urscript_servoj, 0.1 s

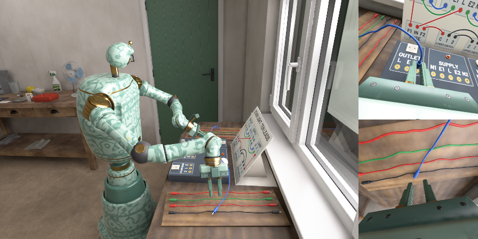R joints 63 29 -46 61 69 -121 136, 612 -382 86, 8 -39 -92, 98 20 0, 26. L joints 62 32 -86 108 28 -92 -66, 559 112 93, 83 1 -56, 1 -100 0, 10. Torso joints 316. Base. Camera 623 -1115 717, -17 91 -37, 98 16 -7
servoj([1.1012, 0.4986, -0.7991, 1.0725, 1.2032, -2.1051, 2.3718]) # right
rq_move(195) # right
servoj([1.0779, 0.5561, -1.4990, 1.8862, 0.4817, -1.6022, -1.1526]) # left
rq_move(231) # left
set_torso([0.316])
set_base([0.000, 0.000, 0.0000])

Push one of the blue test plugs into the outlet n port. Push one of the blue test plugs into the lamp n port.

rq_move(254) # left
set_base([0.000, 0.000, -0.0003])
